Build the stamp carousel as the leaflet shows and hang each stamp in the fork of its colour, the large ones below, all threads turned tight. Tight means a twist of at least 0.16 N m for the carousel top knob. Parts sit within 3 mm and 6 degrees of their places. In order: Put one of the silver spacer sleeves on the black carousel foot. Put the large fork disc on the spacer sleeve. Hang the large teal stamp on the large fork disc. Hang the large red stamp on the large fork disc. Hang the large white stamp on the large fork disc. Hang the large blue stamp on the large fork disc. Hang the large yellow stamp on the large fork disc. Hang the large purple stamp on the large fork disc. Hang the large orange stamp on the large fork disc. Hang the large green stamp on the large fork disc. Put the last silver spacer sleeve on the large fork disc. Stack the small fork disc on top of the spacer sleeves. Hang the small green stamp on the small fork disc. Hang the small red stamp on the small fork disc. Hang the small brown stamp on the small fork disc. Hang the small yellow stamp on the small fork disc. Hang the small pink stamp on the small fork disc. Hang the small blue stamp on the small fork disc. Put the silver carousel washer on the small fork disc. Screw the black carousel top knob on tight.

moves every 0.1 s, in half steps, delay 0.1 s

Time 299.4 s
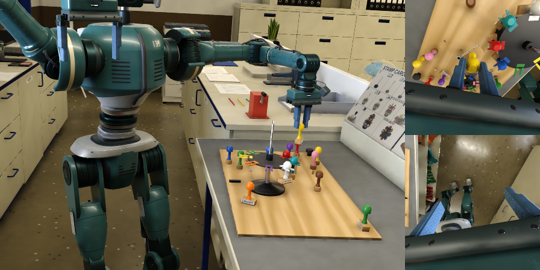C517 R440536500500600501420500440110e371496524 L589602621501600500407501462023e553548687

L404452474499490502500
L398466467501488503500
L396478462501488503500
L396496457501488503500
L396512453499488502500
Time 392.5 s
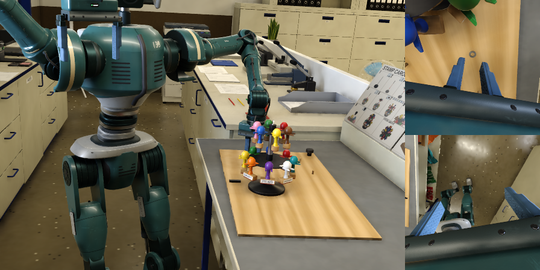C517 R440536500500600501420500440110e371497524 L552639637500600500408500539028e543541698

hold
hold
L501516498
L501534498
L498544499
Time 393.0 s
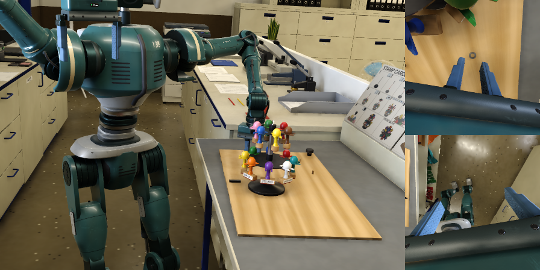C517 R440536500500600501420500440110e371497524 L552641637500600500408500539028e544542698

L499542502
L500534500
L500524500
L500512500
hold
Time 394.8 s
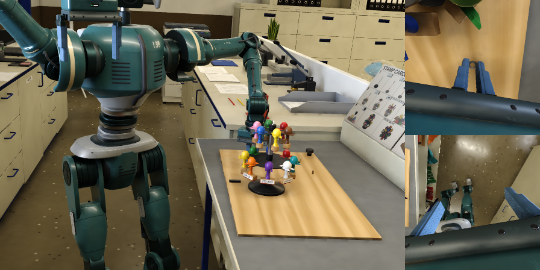C517 R440536500500600501420500440110e371497524 L552644637500600500406500535014e544543697

L512398497502472501500
L513396491501472503500
L514394485499472502500
L514396476500474500500
L515400465500474500500
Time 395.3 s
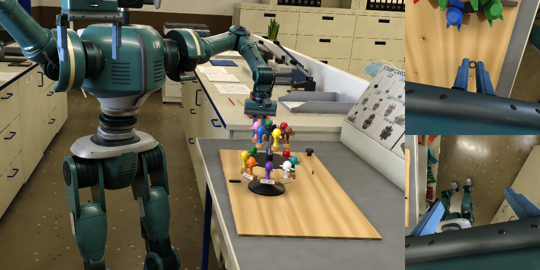C517 R440536500500600501420500440110e371497524 L555614635500600501400500508014e536538704

L514408451502472501500
L514418438502472501500
L516434421500470500500
L515450409500470500500
L514474402500472500500
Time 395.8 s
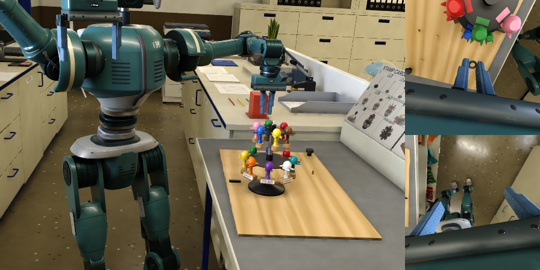C517 R440536500500600501420500440110e371497524 L559591622501600501402501483014e547544695

L513492404500474500500e565536402
L509504420498480499500
L509508444498486499500
L504508473
hold
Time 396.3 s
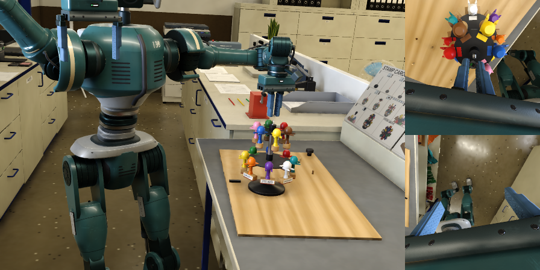C517 R440536500500600501420500440110e371497524 L562589600501600501407501463014e561553672

L500500500
hold
hold
L500508500
L500516500
L500520500
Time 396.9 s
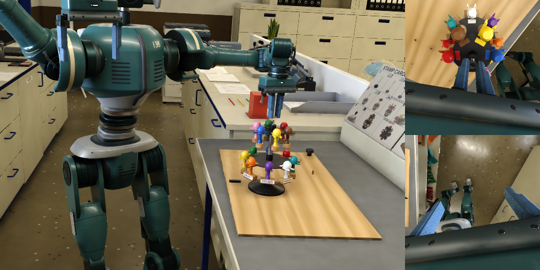C517 R440536500500600501420500440110e371497524 L562590599501600500408501462014e561553671

L500520500
L500518500
L500516500
hold
L500502500
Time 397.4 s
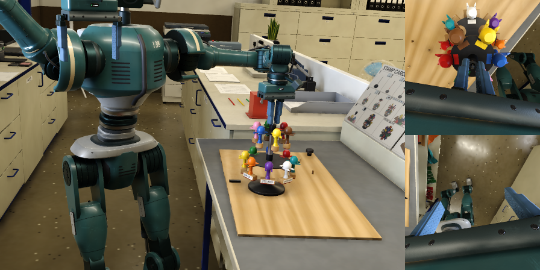C517 R440536500500600501420500440110e371497524 L562594599500600500407501462014e561554672

L500500500
hold
L500500500500500500514
hold
hold
hold
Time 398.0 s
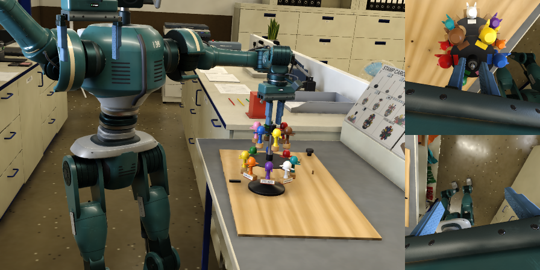C517 R440536500500600501420500440110e371497524 L562595599501600500407501462025e560554672

L500498500
L500486500500498500500
L503472504500494500500
L508468520500486500500
L517470539500476500517
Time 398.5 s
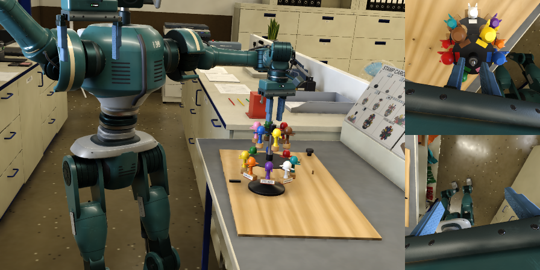C517 R440536500500600501420500440110e371497524 L562591600501600500409501459028e561553672

L531478566500468500500
L541486586500464500500
L546502598500464500500
L547514600500468500500
L548528598502470501500
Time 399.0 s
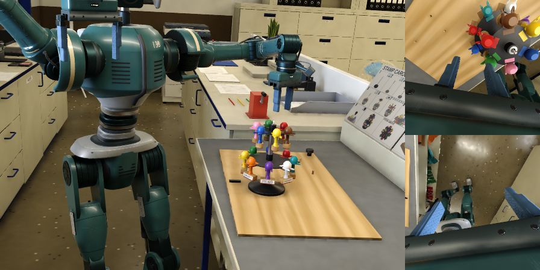C517 R440536500500600501420500440110e371497524 L572588620501600500425501434045e552547688

L550538595502472501500
L550548590500474500500e456484541
L549552588501476498500e462488533
L549556583501478498500
L550562581500478500500
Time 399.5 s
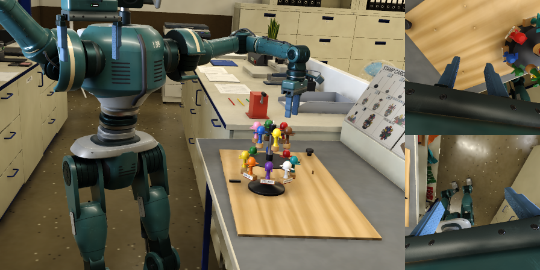C517 R440536500500600501420500440110e371497523 L585599644500600501443501418045e540541701

L551564580500478500500
L549564579501478498500
L550564577501478498500
L552564576501478498500
L554564577500476500500
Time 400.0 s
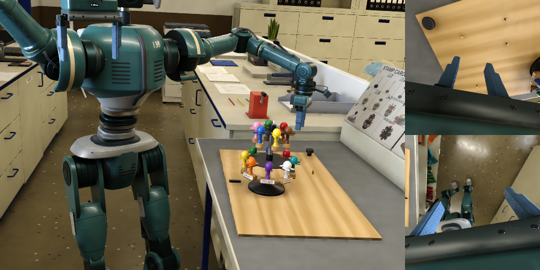C517 R440536500500600501420500440110e371497524 L599616665500600501461501408045e538539703

L556560578500476500500
L555556575501476498500
L553552570501476498500
L544540556501480498500
L532526540501486498500
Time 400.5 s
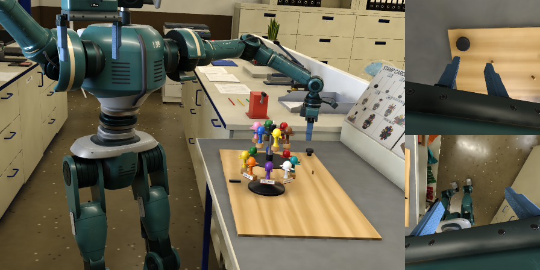C517 R440536500500600501420500440110e371497524 L614631685499600501482500402045e546545696

L517514519
L506504505500498500500
hold
hold
hold
L500500500
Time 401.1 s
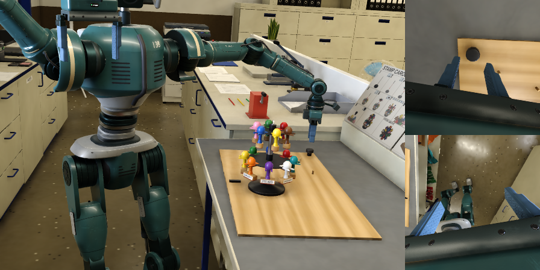C517 R440536500500600501420500440110e371497524 L617634688499600501486501401045e549548692

L500510500
L500528500
L501544498
L503548499
L502542501
L499532502
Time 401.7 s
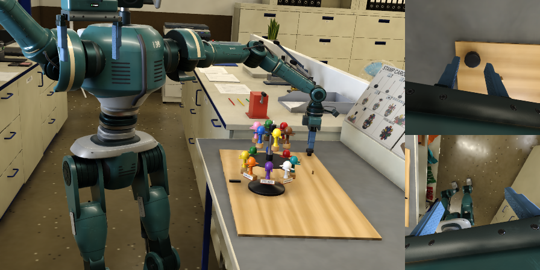C517 R440536500500600501420500440110e371497524 L617642688499600500486500401045e552551689

L500520500
hold
hold
L499500502500500500460
L500500500500500500460
L500500500500500500460
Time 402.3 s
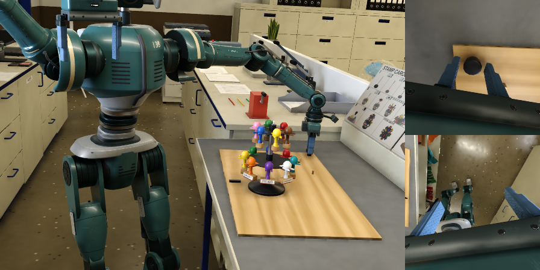C517 R440536500500600501420500440110e371497524 L617647688499600500486500401045e553553687

hold
L500500500
L500500500500500500465
hold
L500500500
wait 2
L499478497500498500500
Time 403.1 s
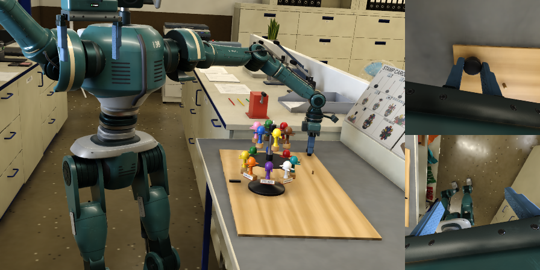C517 R440536500500600501420500440110e371497524 L617647688499600500486500401030e553553687

L494456490500494500500
L483438472500486500500
L471430450500478500500
L462426435500472500500
L459428427499472502500e466480535
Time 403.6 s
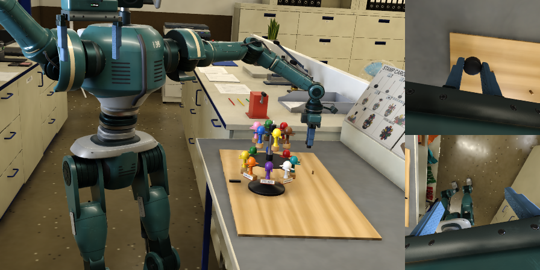C517 R440536500500600501420500440110e371497524 L614635682500600501496501400030e548547694

L457432422499472502500e472488526
L457436419499470502500
L455438418499470502500
L455438418499470502500
L456438417499470502500
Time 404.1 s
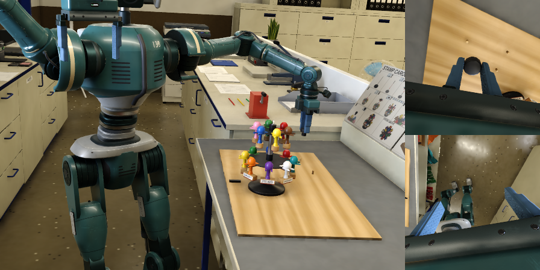C517 R440536500500600501420500440110e371496524 L602616662500600501522501403030e541542700

L456440417499470502500
L456442417500470500500
L456442417500470500500
L454442416499470502500
L454444416499470502500
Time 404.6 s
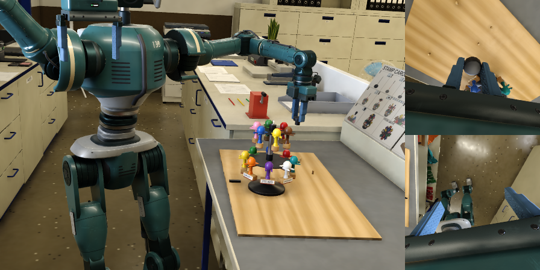C517 R440536500500600501420500440110e371496523 L591602643501600502546501411030e543542699

L453448413499470502500
L451452412500472500500
L447458411500474500500
L445466412498476499500
L441480414499478502500
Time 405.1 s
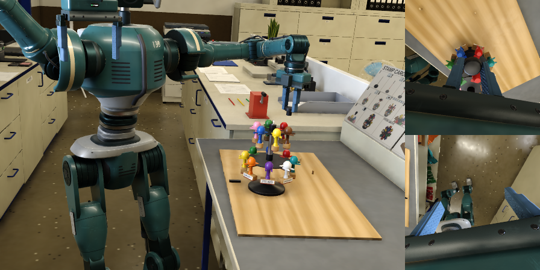C517 R440536500500600501420500440110e371496524 L576587618501600501569500428030e553548687

L441492419499482502500
L449500436500488500500
L463504456500492500500
L482504478
L495502493
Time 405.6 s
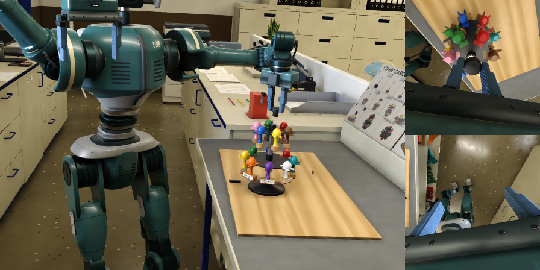C517 R440536500500600501420500440110e371496524 L563584601501600501579500438030e561553671

hold
L500500500
hold
L500504500
L500510500
L500512500
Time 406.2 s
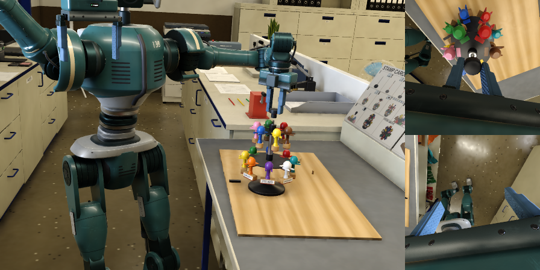C517 R440536500500600501420500440110e371496523 L562585599501600501579500439030e561553670

L500510500
L500510500
L500510500
L500510500
L500498500
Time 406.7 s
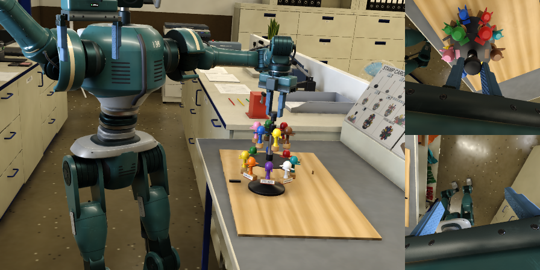C517 R440536500500600501420500440110e371496523 L562588599501600501579500439030e561554670

hold
hold
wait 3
L501502498
L501506498
L500510500501500498500
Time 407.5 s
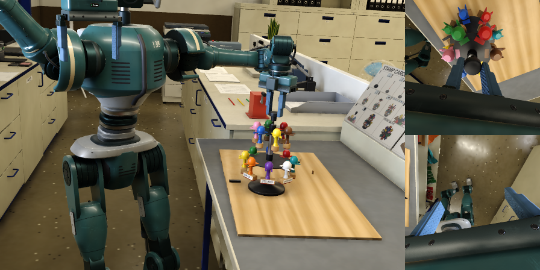C517 R440536500500600501420500440110e371496523 L562587599501600501579500439030e561554670

L500500500500500500500
hold
hold
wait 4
L500502500
L500506500
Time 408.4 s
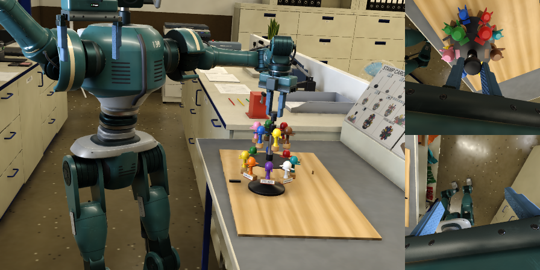C517 R440536500500600501420500440110e371496523 L562587599501600501579500439030e561554670

L500508500
L500506500
L500506500
L500506500
L501506498
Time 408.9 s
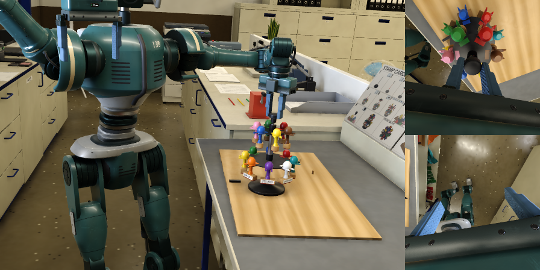C517 R440536500500600501420500440110e371496523 L562589599501600501579500439030e561554671

L501506498
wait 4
L500506500
hold
L500506500500500500500
hold
hold
L502506501
L503506499
L501506498
hold
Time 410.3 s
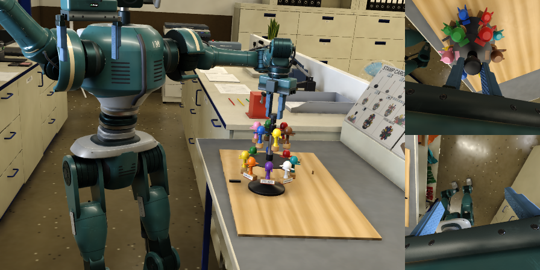C517 R440536500500600501420500440110e371496523 L562589599501600501579500439030e561554671

hold
L499506497
L498506499
hold
L497506501
hold
L499504502
L501506503
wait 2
L504506502
L505506503
L506506501
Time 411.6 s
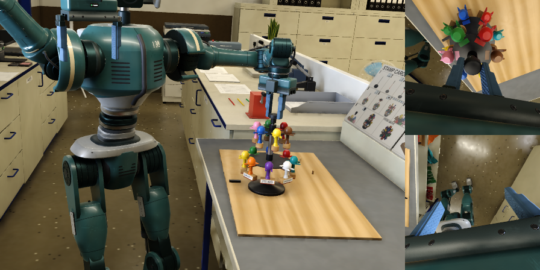C517 R440536500500600501420500440110e371496523 L562589599501600500579500439030e561554671

L504506500
L505506498
L506506496
hold
L502506496
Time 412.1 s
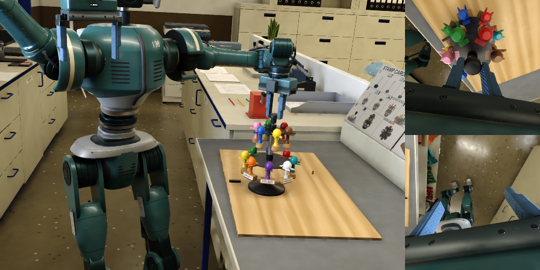C517 R440536501500600501420500440110e371496523 L562589599500600501579500439030e561554671

hold
L500506496
hold
L498506495
L497506496
L496506498
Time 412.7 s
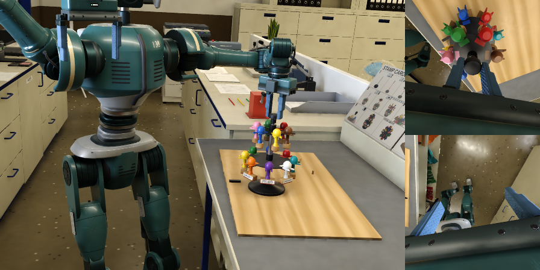C517 R440536501500600501420500440110e371496523 L562589599501600501579500439030e561554670

hold
L496506500
L497504501500500500500
L496506503
hold
L498506504
L503506504
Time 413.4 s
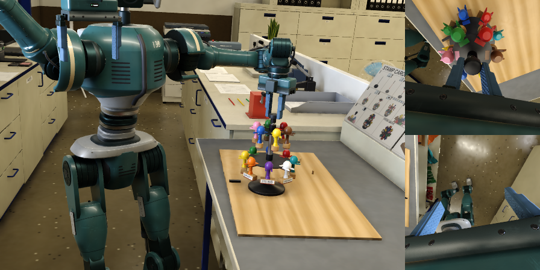C517 R440536500500600501420500440110e371496523 L562589599501600500579499439030e561554671

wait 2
L503506504
L505506503
hold
L506506501
hold
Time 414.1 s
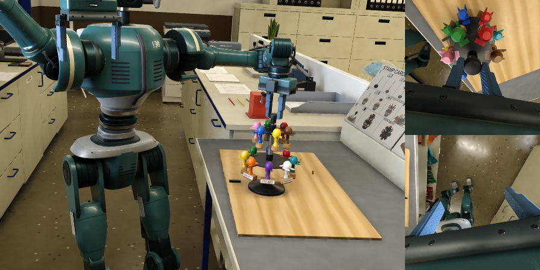C517 R440536500500600501420500440110e371496524 L562589599501600500579500439030e561554671

L507506499
L505506498
L504506497
L503506499
L503506499
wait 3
